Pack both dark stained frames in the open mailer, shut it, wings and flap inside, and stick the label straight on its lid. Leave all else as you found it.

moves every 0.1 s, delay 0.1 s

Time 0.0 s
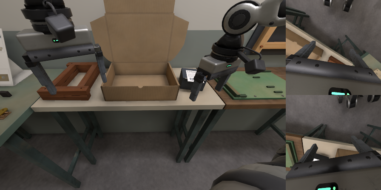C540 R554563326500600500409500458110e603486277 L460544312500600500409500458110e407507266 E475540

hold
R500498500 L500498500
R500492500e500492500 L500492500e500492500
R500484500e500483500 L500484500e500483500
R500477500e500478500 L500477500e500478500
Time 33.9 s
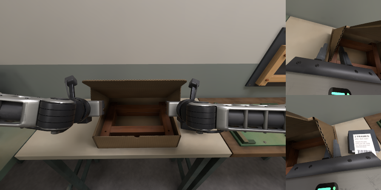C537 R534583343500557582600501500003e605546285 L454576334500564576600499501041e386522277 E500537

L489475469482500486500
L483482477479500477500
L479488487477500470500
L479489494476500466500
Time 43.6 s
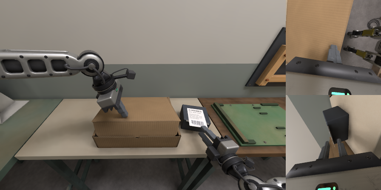C537 R563603327482516597496598483026e625549254 L484583325534594500500500400000e402521292 E500537

R498500513500500500490 L499527497e501507502
R499500507 L499523498500500500500
R499500502500501500484 L499520498
L500517498
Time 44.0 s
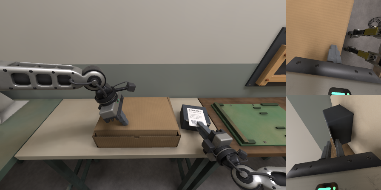C537 R562603332482516597496599483003e624549256 L484593323534594500500500400000e402524293 E500537

L500514499
L500512500
R499503500 L500510500
R499497502501499500500 L500506500
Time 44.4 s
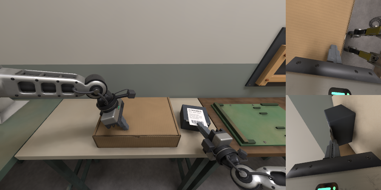C537 R562602332483514598496599485000e624549257 L484599323534594500500500400000e402527294 E500537

R499489504504499499500 L500502500
R497476507509500498500 L500495501
R492470506511500498500 L500488503
R478473496509500498500 L501479508
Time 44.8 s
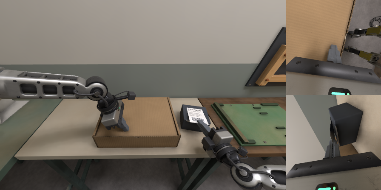C537 R561595334483506598499600494000e624549256 L484599323534594500500500400000e402526293 E500537

R463481486505500499500e489511520 L501475514
R453488482e482517529 L502479527
R450491483500499500500e476521532 L503487540
R447494487500497500500e472524532 L504493545
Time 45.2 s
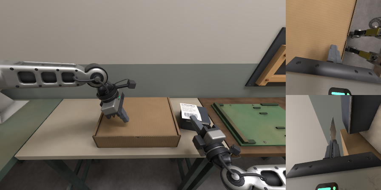C537 R545588328483500599500600500000e617556267 L484590332534594500500500400000e406524296 E500537

R445497492500494500500e467523532 L504495543
R444499499500492500500e465519531 L503497532
R444501504500491500500e464516528 L502498520
R446502507500491500500e465513525 L501499509
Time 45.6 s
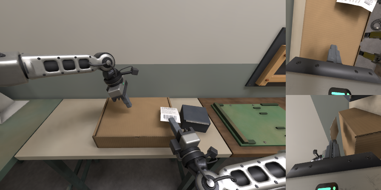C537 R522587326474500597500600500000e602565280 L486588347534594499500499400000e414526300 E500537

R450502507500491500500e468509521
R463502506500493500500e476505515
R477501503500495500500 L500500500
R489500501
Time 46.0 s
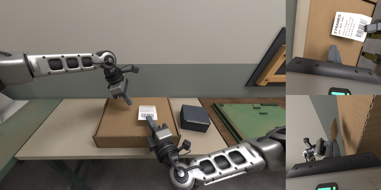C537 R503588329464500593500600500000e591567287 L486588349534594500500500400000e415526300 E500537

hold
hold
R501501500
L501500500
R501503500498500500500 L506502500
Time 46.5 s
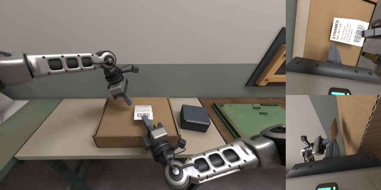C537 R501587329462500593500600500000e591568288 L486588349534594500500500400000e415526300 E500537

R500505500497500500500 L512504500
R500508499495500500500 L520506501
R501512499493500500500 L526508501
R501513499492500500500 L530509500
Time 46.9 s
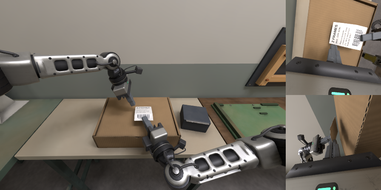C537 R501590329462505592500600494000e591568287 L492590349534594500500500400000e421527303 E500537

R501512498492500500500 L528509500
R500510498493500500500 L521510500
R500507499495500500500 L513511500
R500504500 L506512501
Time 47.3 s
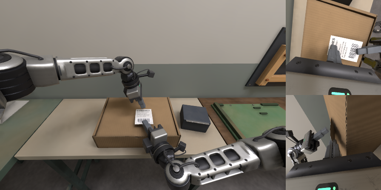C537 R502595328462515591500599484000e592568287 L503594349534594500500500400000e429529305 E500537

L502514500
L500513500
L500511500
hold
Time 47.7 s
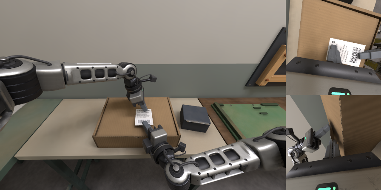C537 R502596328462516591500598483000e592568286 L504599349534594500500500400000e430532305 E500537

R500499500500500500512
hold
R500498499
R502498495
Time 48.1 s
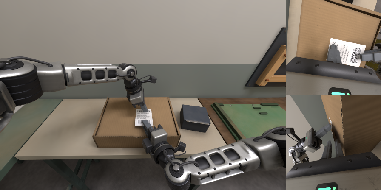C537 R502595328462516591500598483012e592568287 L504599349534594500500500400000e430532306 E500537

R505498490e503498499
R507498485501500500500
R509497481502500500500
R511495474506500500500
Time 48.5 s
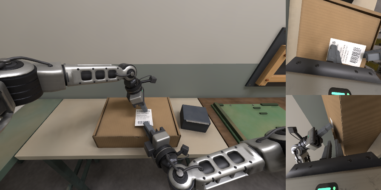C537 R504594323462515591500599484012e594569285 L504599349534594500500500400000e430532306 E500537

R514492469510500500500
R520493468511499500500e515504484 L500500499
R527495469509497501500e524495481 L500496496
R535498474506494501500e540485470 L500494487
